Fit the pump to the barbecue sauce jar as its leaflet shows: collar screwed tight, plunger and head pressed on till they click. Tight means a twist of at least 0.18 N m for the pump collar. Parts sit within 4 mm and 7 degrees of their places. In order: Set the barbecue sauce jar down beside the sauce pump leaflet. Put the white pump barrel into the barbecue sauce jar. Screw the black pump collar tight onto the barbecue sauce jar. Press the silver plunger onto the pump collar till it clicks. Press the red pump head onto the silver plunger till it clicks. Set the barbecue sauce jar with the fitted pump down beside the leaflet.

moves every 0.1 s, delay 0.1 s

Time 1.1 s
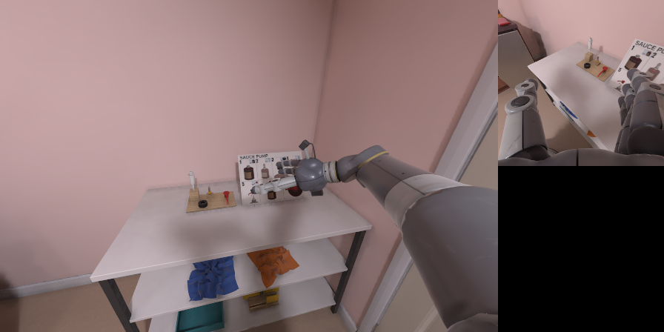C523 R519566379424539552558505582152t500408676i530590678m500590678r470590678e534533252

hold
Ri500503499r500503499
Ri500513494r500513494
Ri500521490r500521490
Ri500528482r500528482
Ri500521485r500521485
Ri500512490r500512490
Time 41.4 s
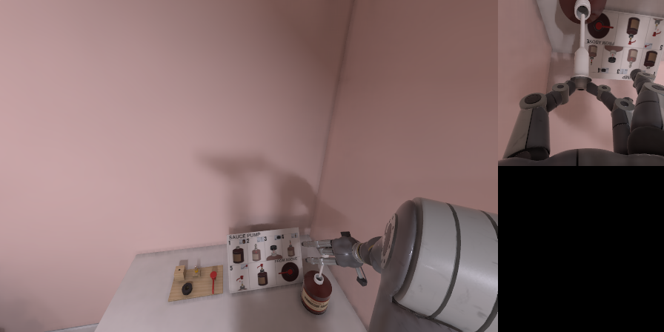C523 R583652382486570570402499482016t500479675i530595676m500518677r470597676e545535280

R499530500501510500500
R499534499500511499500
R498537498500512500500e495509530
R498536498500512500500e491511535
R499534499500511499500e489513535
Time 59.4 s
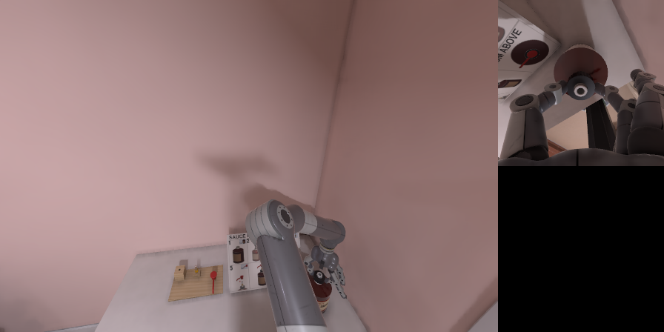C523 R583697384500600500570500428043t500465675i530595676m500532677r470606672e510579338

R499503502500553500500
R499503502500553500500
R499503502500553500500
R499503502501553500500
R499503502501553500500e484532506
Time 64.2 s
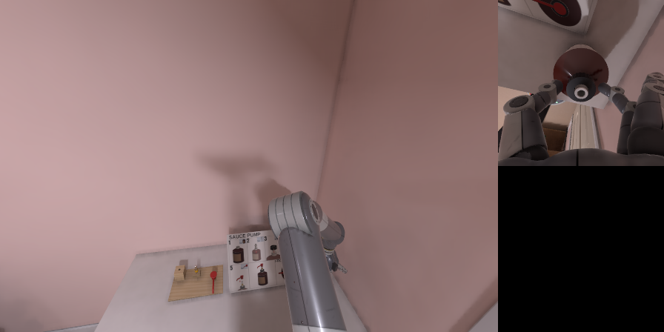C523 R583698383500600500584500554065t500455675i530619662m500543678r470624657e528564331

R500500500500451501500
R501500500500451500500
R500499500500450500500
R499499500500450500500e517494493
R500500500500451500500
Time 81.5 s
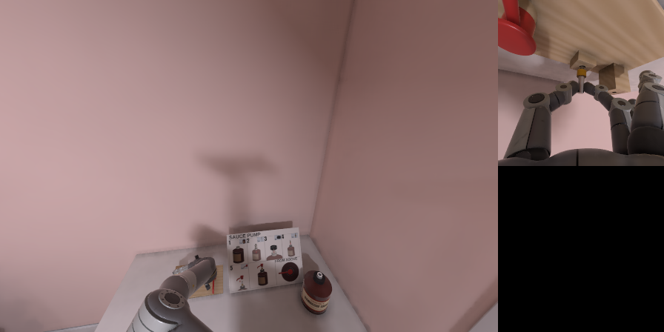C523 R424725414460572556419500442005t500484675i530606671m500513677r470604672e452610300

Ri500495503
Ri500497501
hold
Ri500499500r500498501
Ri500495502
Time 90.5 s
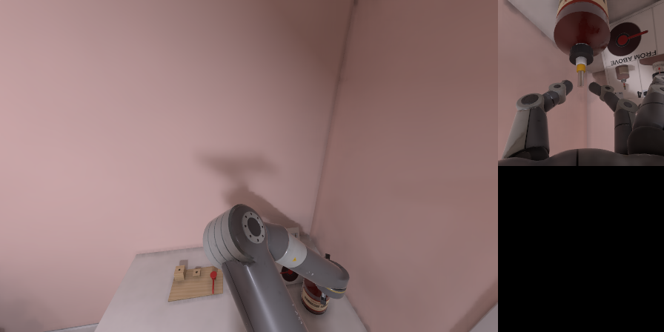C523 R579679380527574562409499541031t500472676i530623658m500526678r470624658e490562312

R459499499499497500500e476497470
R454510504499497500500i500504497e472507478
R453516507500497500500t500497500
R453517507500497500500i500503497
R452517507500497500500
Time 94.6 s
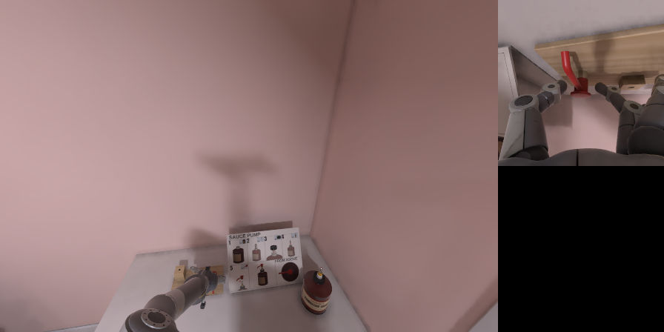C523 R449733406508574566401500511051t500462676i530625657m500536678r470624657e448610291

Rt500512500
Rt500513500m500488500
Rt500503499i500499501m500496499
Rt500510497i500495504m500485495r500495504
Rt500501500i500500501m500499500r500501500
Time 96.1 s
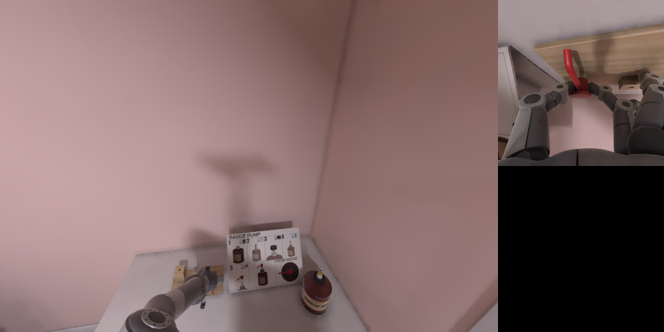C523 R449733406508574566401500511019t500478675i530604671m500521677r470605671e448610291

R502474499i500491504r500492504
R510469495
R520470490500501500500
R532476484499503500500i500498501r500497501
R541482479499504500500
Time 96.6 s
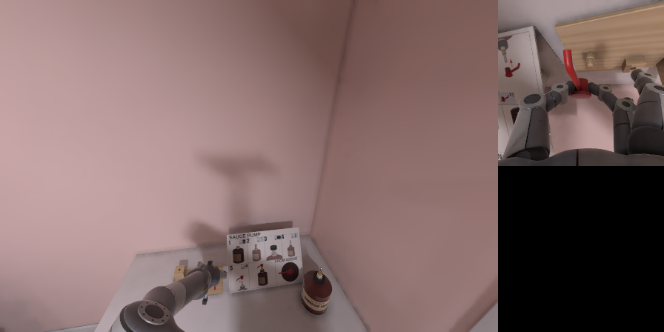C523 R457718402508575566401500513019t500478675i530596675m500520677r470597675e451595287

R545484479499504500500
R546483481499504499500
R545480485499504499500
R545478488499504500500
R545475491499504500500
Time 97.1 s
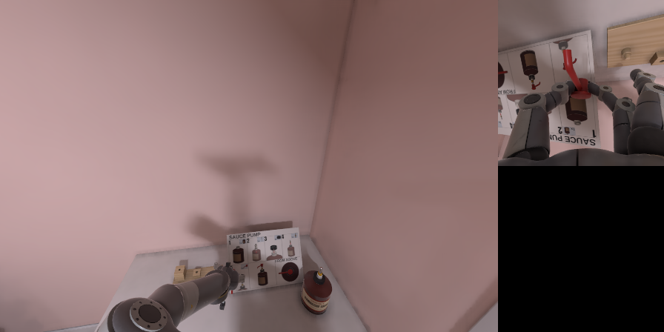C523 R482707392512576564402500519019t500478675i530595676m500520677r470595676e456582282

R545472494499505499500e519472502
R544471496499505499500e522471503
R544471497499504500500e525470505
R544472497499504500500
R544472496499504500500
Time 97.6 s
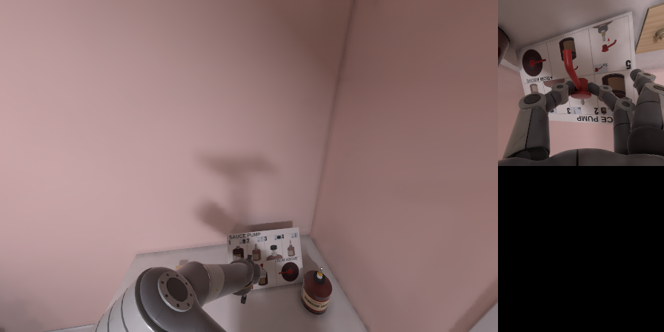C523 R507691389517577562404500527019t500478675i530595676m500520677r470595676e469566284

R545474496499504500500
R546476497499504499500
R548479497499505499500
R549481497499505500500
R549484496499505500500
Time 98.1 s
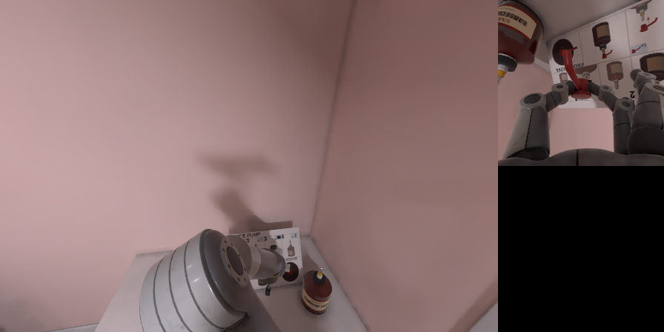C523 R534678387522578559406501534019t500478675i530595676m500520677r470595676e488551287

R550486496499505500500
R551490496499504500500
R552492496499504500500
R552493496499505500500
R551494496499505500500
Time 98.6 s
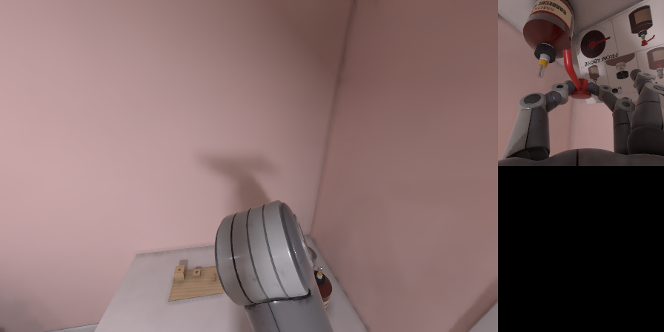C523 R562673384526579555409501541019t500478675i530595676m500520677r470595676e507543292

R549496496499505500500
R545498496499504500500e525498512
R530507498499503500500e506506519
R514515499e490514524
R504512500e488512517
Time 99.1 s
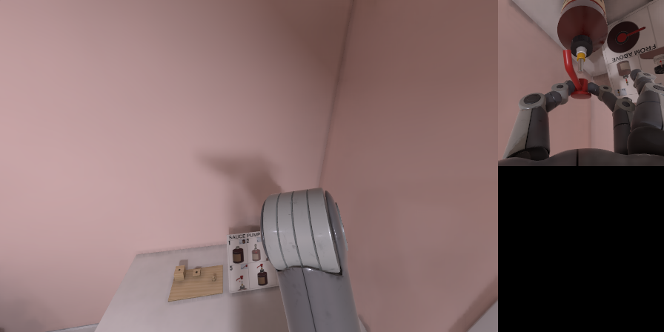C523 R582675383529580552412501547019t500478675i530595676m500520677r470595676e515545302

Re494504506
hold
hold
hold
hold
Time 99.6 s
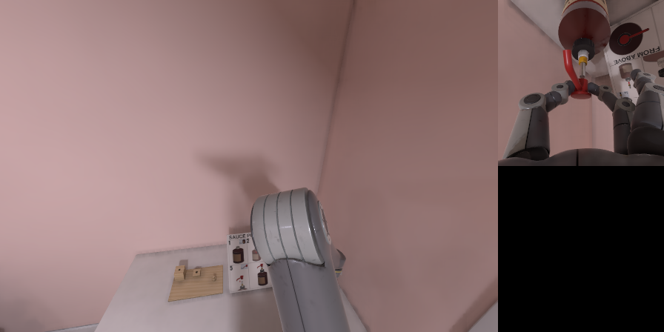C523 R582676382529580552412502547019t500478675i530595676m500520677r470595676e514546303

hold
R499500500
hold
hold
hold
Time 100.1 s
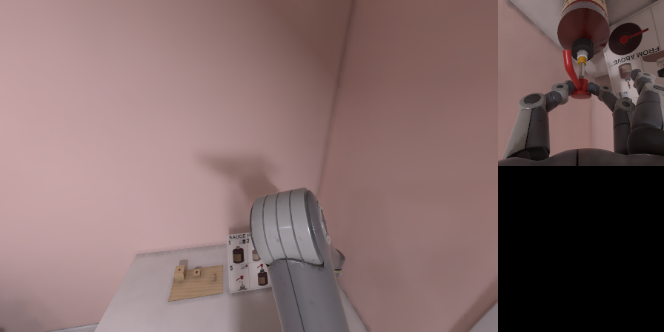C523 R582676382529580552412502547019t500478675i530595676m500520677r470595676e514546303

hold
R500502500501499500500
R500504499
R500505500
R500505500
R500505500
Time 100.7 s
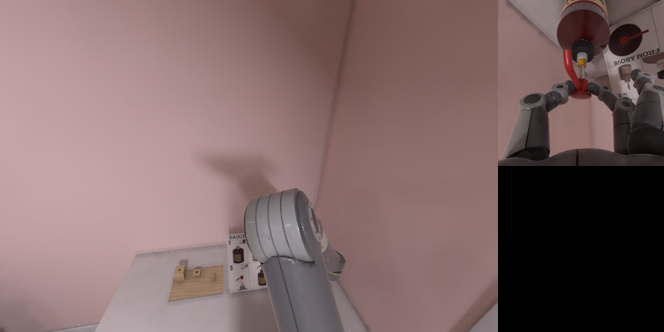C523 R582678382529580553411501546019t500478675i530595676m500520677r470595676e511548306

R500506500
R499506500
R499506500
R500506500
R500506500
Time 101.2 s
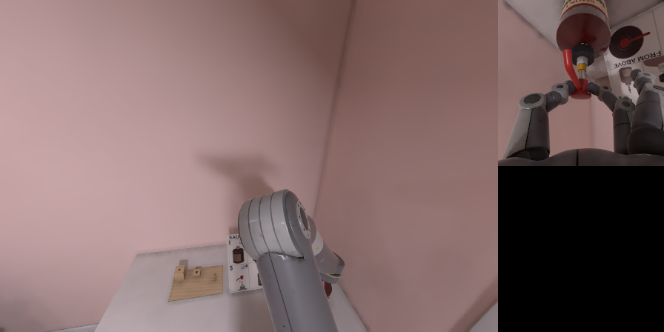C523 R582681382529579553411501546019t500478675i530595676m500520677r470595676e509551309

R499507500
R499508500
R499508500
R499508500
hold
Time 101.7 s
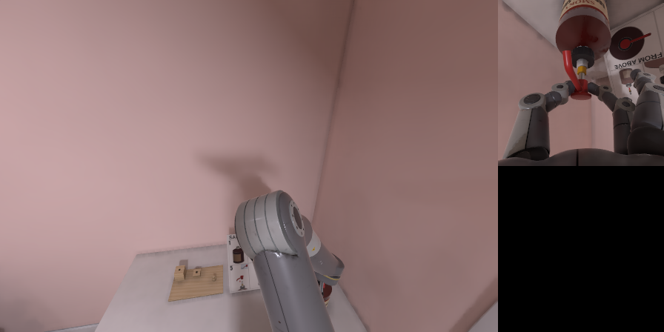C523 R582683383529579554411501546018t500478675i530595676m500520676r470595676e508553312

hold
R499506500
R499504500
R499503500
R499501500
R499500500
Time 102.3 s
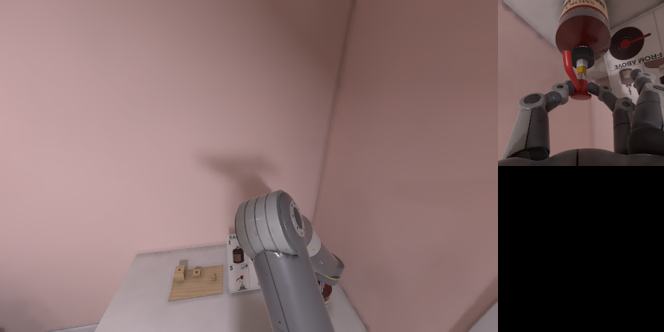C523 R582683382529579553411501546018t500478675i530595676m500520676r470595676e508552311

R499499500
R499498500
hold
hold
R500500500
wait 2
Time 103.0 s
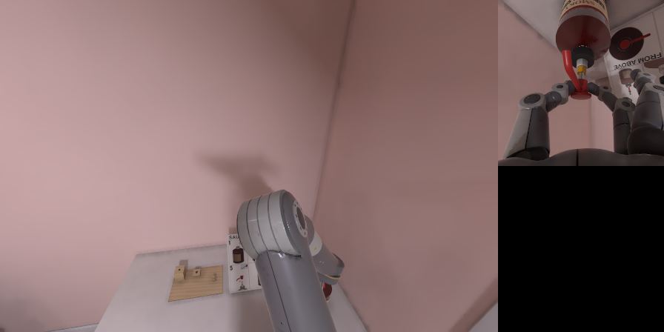C523 R582682382529580553411501546019t500478675i530595676m500520677r470595676e509552310

hold
Rt500513495m500481492
Rt500502499m500496499
Rt500499500m500501500
Rt500498500m500502500
Rt500497500m500503500
Rt500494500i500505498m500506500r500505497
Rt500483500i500515492m500516500r500516492
Rt500479501i500517491m500520501r500517491
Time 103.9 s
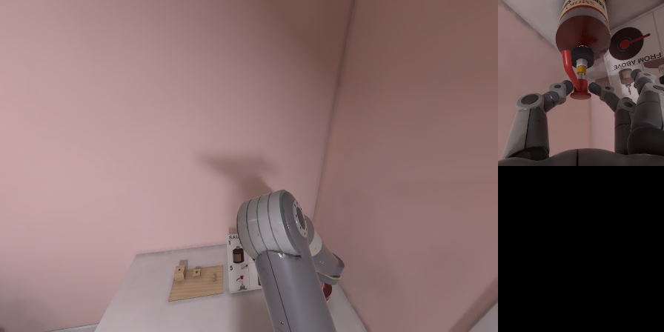C523 R582682382529580553411501546034t500471675i530599674m500528677r470600674e509552310

Ri500516490r500520487
Ri500514490r500515489
Ri500512491r500512491
Rr500507494
R500502500499502501500i500506495m500501500r500503497
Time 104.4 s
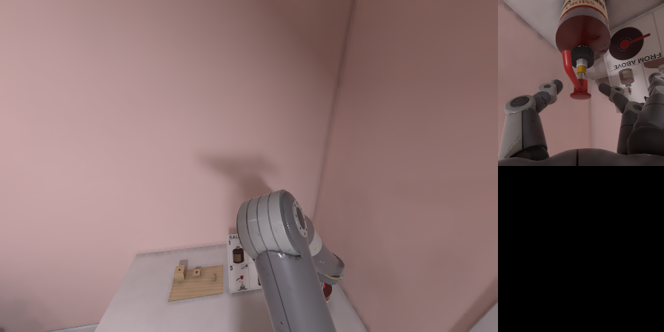C523 R582682382529580553411501546067t500454676i530621660m500544678r470624658e509552310

R499508501498508502500
R499514502496512504500
R499515502494513505500r500503497
R501511502494512504500r500503497
R501507501495508503500r500503497
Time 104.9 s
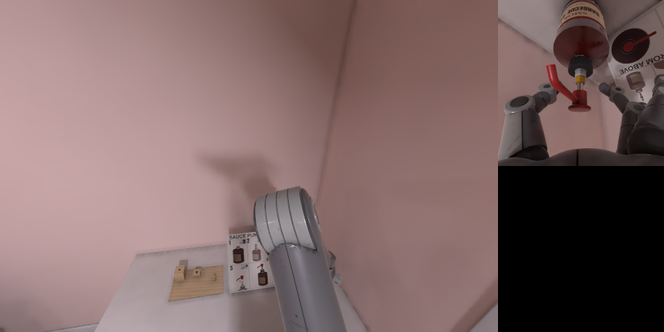C523 R582689383533585540423500563067t500453676i530624657m500544678r470619662e519550312

R499504501496505503500r500503497
R500503501496504503500r500503497
R501503501495503503500r500503497
R500503500495503504500e539498496
R500504500495504505500r500505496
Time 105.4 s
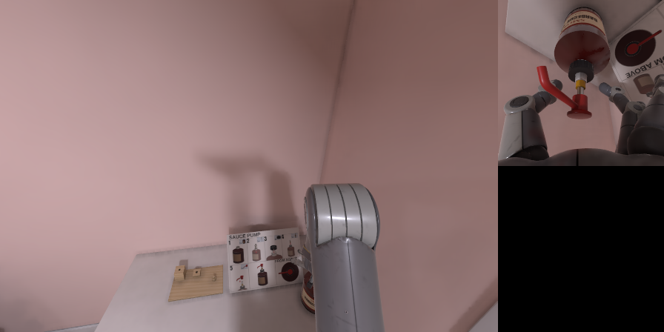C523 R582691383532590530428502569067t500453676i530624657m500544678r470616665e540547310

R500504501494504507500
R500508501494504509500
R501511501494503509500r500505496
R500513500496502507500r500505496
R499514500
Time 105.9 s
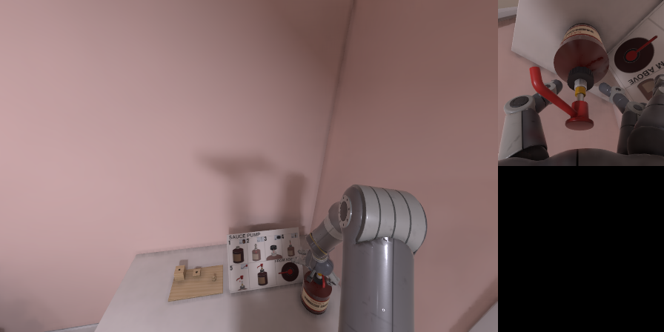C523 R582695383521596518433500574067t500453676i530624657m500544678r470622659e556550312

R499511500
R500505500r500502498
hold
R500500500
Rt500506500m500494500r500502498
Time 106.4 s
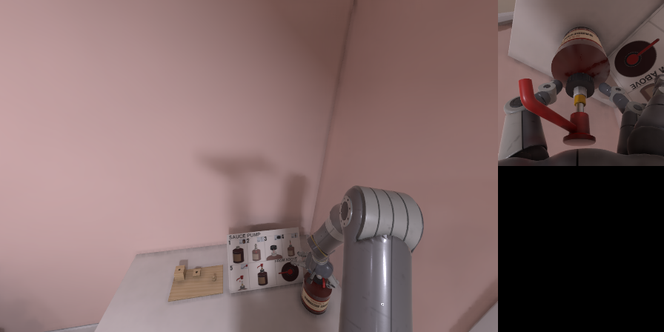C523 R582698383520596519433500574067t500453676i530624657m500544678r470623659e556551314

Rt500509500m500492500
Rt500510499i500497503m500486498r500500499
Rt500504500i500501500m500497500r500502498
Rt500505500m500496501
R500500500t500509498i500499501m500489498r500503497
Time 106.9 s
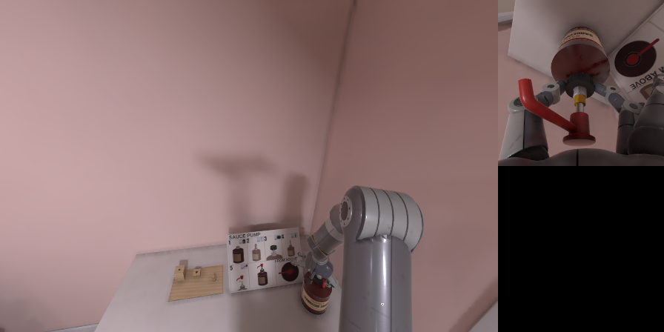C523 R582698383520596519433500574051t500461676i530625657m500535678r470620661e556551314

Rt500521494i500494505m500470490r500499500
Rt500529490i500493506m500459482r500495504
Rt500525492i500492506m500465486r500494505
Rt500523493i500492506m500468488r500495504
Rt500521495i500492506m500472491r500496503
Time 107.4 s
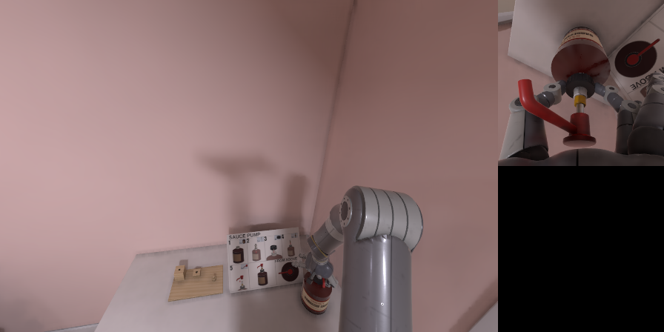C523 R582699383520596519433500574044t500464675i530616664m500531677r470612667e557552314

Rt500519495i500492505m500474492r500496502
Rt500518496i500492505m500476493r500497502
Rt500523494i500492505m500469489
Rt500531489i500492505m500457481r500496502
Ri500492505r500497502
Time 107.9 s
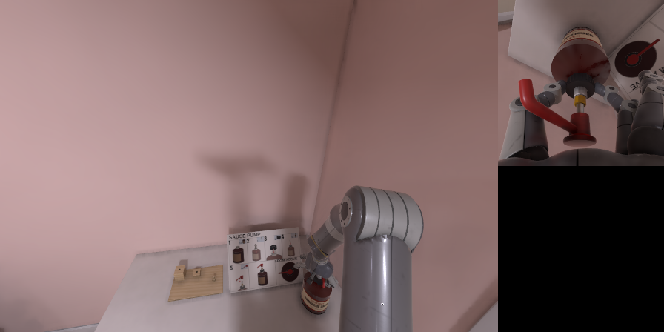C523 R582699383520596519433500574044t500464676i530604672m500532677r470608670e557551314

R499497500t500531489i500494503m500456481r500497502
R499494500i500496502r500496502
R499491500r500498501
R499487500i500497501m500456480
R500484500t500531489r500498501
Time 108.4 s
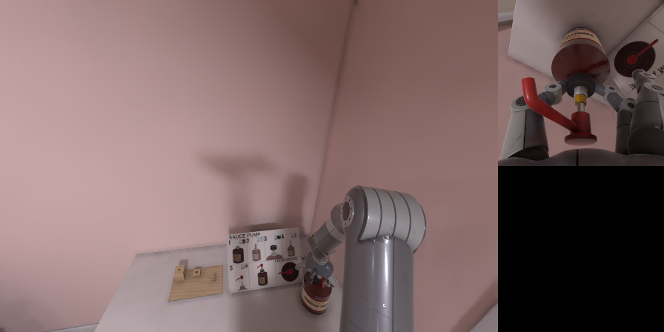C523 R581697383520596518433500574044t500465676i530597675m500532678r470603673e557551313

R501483500
R500484500
R499480499
Ri500499500r500498501
hold
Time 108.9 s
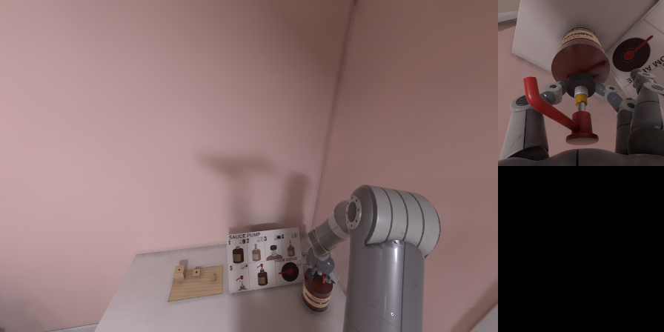C523 R581691383520596519433500574044t500465676i530595676m500532678r470601674e556548309

hold
R500494499
hold
hold
R500493498
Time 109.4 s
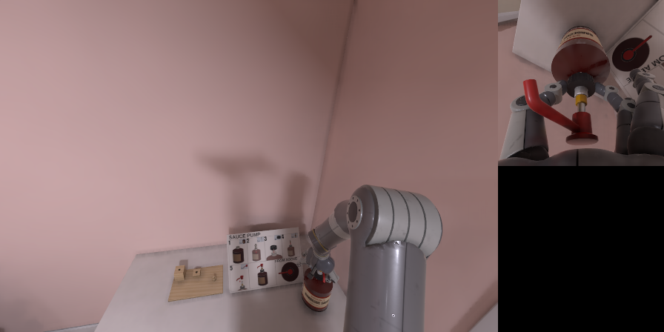C523 R582691383520596519433500574044t500465676i530594676m500532678r470600675e557548309

hold
R499493497
hold
hold
hold
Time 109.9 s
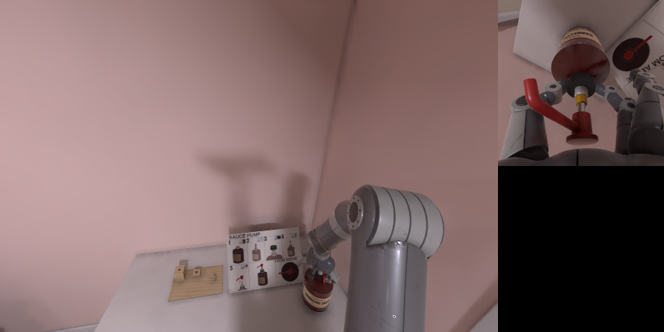C523 R582691383520596519433500574044t500465676i530594676m500532678r470600675e556548308

hold
R508494502500501500500
R518494506500502500500
R526494509500503499500
R530494511500504499500
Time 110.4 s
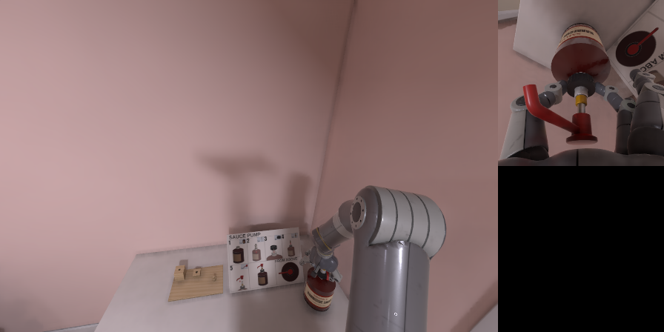C523 R589691385521596518435500576044t500465676i530594676m500532678r470600675e560550310

R529493516500504500500
R527493520501505500500
R520494528501506499500
R511493535501507499500
R502493541501508499500
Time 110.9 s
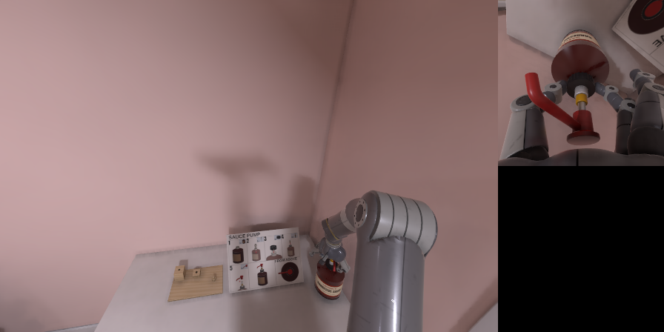C523 R602692399523596515444500583044t500465676i530594676m500532678r470600675e566558318

R496493543501508499500
R494493543501506500500
R493492543501503500500
R493491543
R493491543501499499500
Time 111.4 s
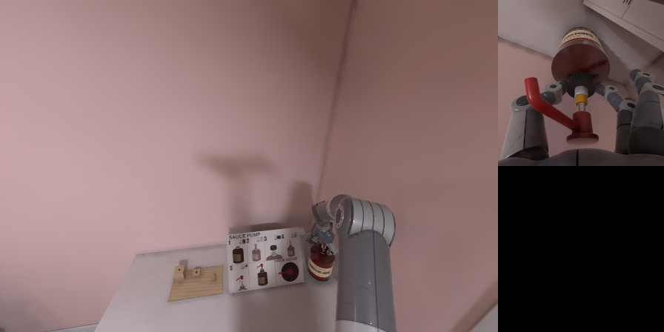C523 R600692423523596513452500588044t500465676i530594676m500532678r470600675e565572333

R492492543
R493492541501498499500
R493492536501493499500
R494492530502489499500
R494492522502487500500
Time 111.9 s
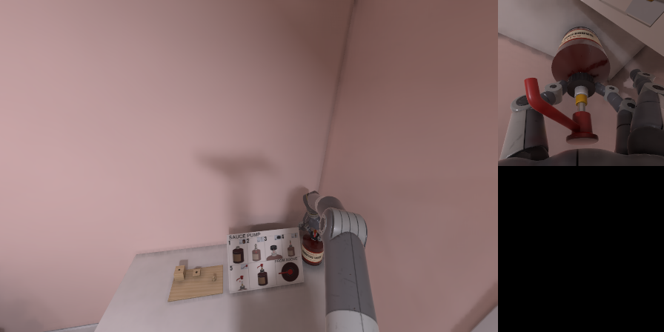C523 R596692444523596515444501583043t500466676i530594676m500532678r470600675e563589344

R494492518501485500500
R495493516501484499500
R494493515501484499500
R494494514501484500500
R495494514501485500500
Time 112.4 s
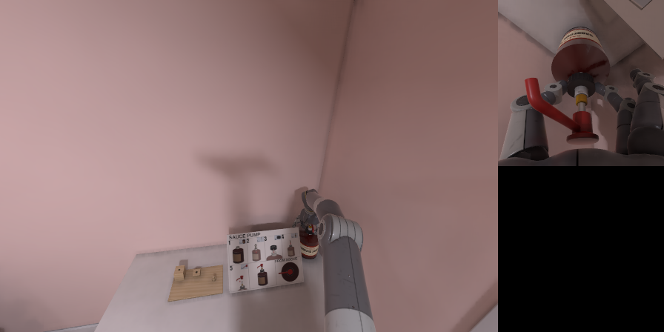C523 R593693455517596521422501562043t500466676i530594676m500532678r470600675e566597346

R495496512501486500500
R496497510501488500500
R497500506501493500500
R499502501501497500500
R499501499
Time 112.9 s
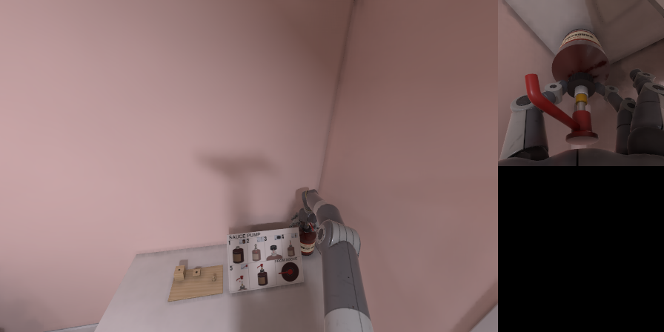C523 R592697460513596524412500547043t500466676i530594676m500532678r470600675e567604348

R499499498
R498498498
R498500498
hold
hold
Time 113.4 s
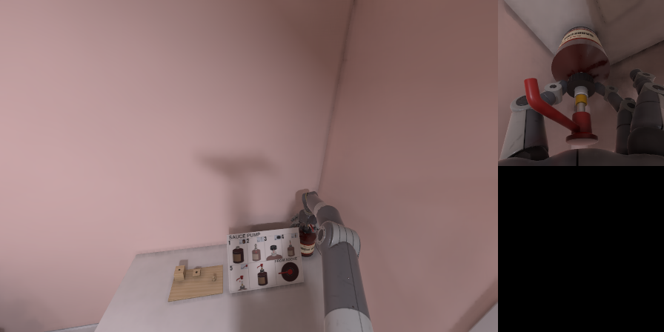C523 R592698460513596525412500547043t500465676i530594676m500532678r470600675e567605349

hold
R499493499500500500500
hold
hold
hold
R499494498
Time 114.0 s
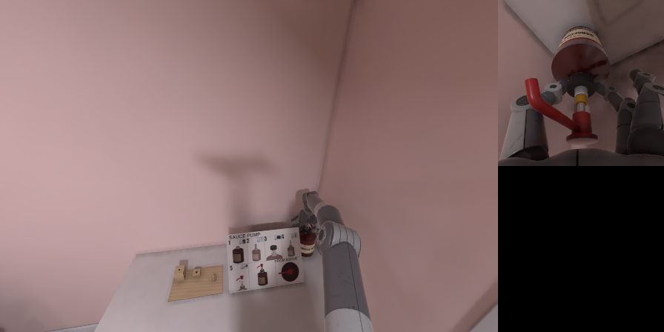C523 R592698460512596525412499547043t500466676i530594676m500532678r470600675e567605349

hold
R499493498
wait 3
R499493498
hold
hold
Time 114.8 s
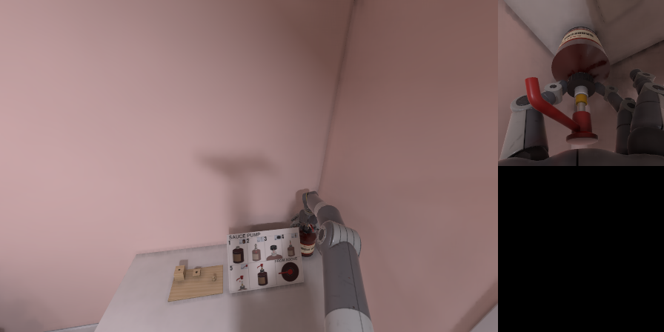C523 R592698460512596525412499547043t500466676i530594676m500532678r470600675e567604348

hold
Rt500529489m500457480r500499500
R500499499t500514496m500478493
Rt500499500m500500501r500501500
Rt500498500m500502500r500501500
R498498499t500498500m500503500
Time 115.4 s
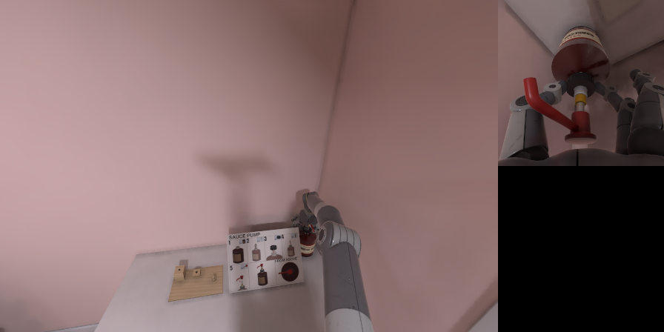C523 R593698461513596526412499547048t500463676i530594676m500534679r470600675e567604349

Rt500498499m500504499
Rt500493500i500510495m500509500r500508495
Rt500490500i500520489m500509500r500513492
Rt500491500i500518490r500514491
Rt500496500i500516490r500514490
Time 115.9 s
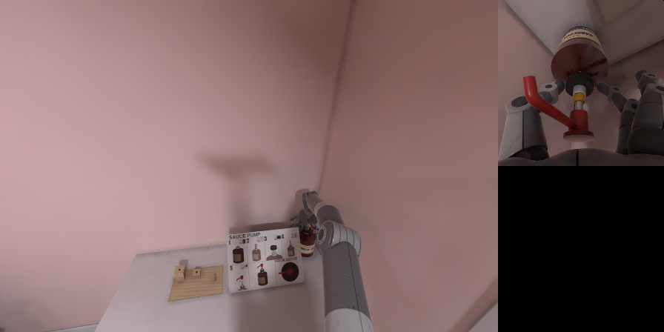C523 R592697460513596525412499547065t500454676i530610668m500543679r470610668e567604349

Rt500500499i500512491r500512491
R500496500t500501500i500511492r500510492
R499488500499500500500t500501500r500507494
R498478500i500504496
R499471499
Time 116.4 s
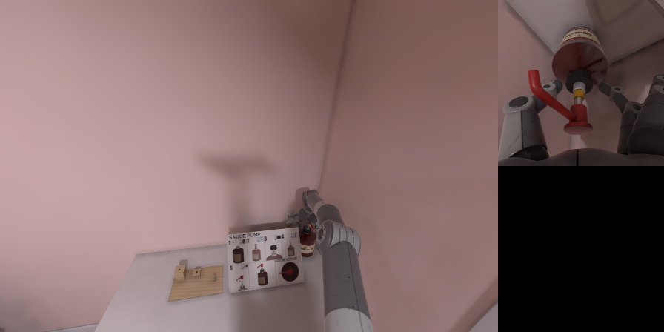C523 R592693460513596524412500547067t500454676i530624658m500544679r470623658e567602349

R501464499i500501499
R501461498r500502498
R500459498
R500459498
R499463493501500499500
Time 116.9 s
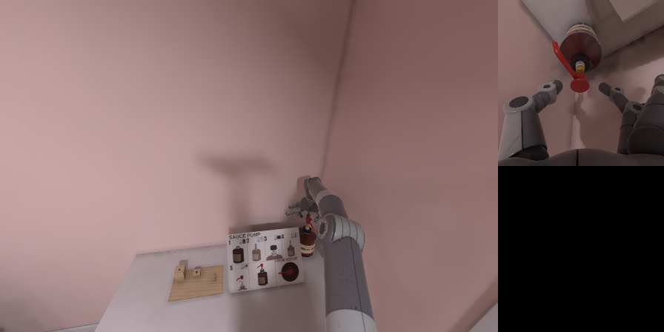C523 R592671460513596525412500547067t500454676i530625657m500544679r470623659e565593346

R497470484503499498500
R496475478505498498500r500503497
R495481474506498497500
R494488472506498497500
R493491471506497497500
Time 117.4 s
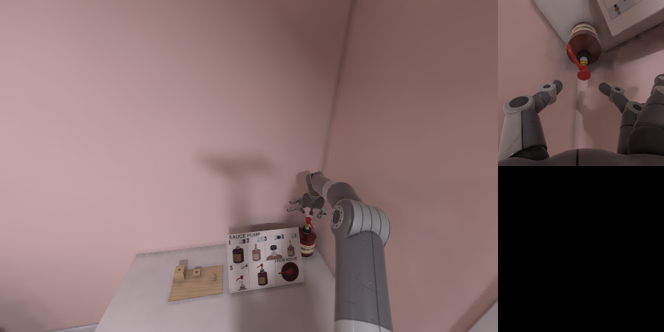C523 R589659448517592535410500544067t500454676i530625657m500544679r470622659e565568330

R493491467507497497500
R492490462509497496500
R491489457510496496500
R490488454510495496500
R491489456510496496500
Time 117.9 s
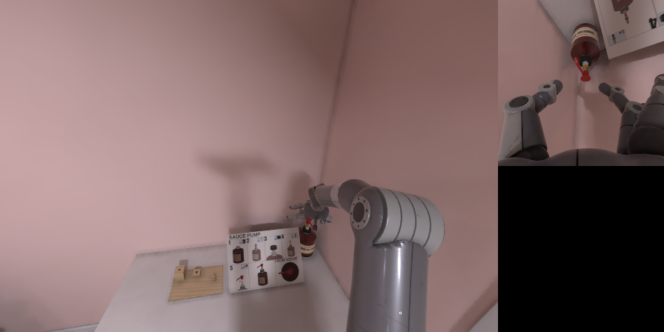C523 R585652427521583552407500537067t500454676i530625657m500544679r470622659e558546306

R493492464508497497500
R495495476505498498500
R498498490502499499500
hold
hold
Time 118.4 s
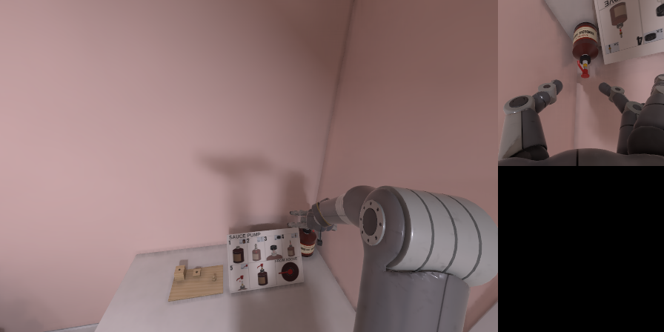C523 R583650416521577561406500534067t500454676i530625657m500544679r470622659e552540294

R500500500
hold
hold
R500501501
hold
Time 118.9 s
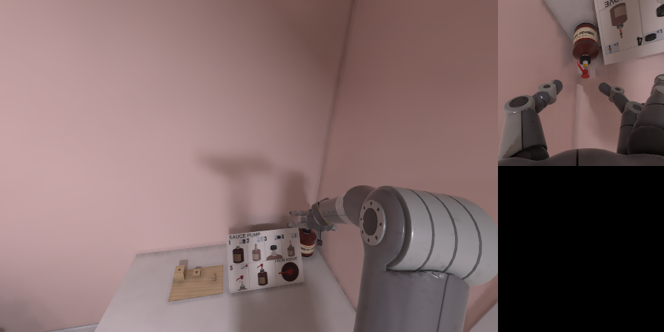C523 R583650416521577560406500534067t500454676i530625657m500544679r470622659e552540295

hold
hold
hold
hold
hold
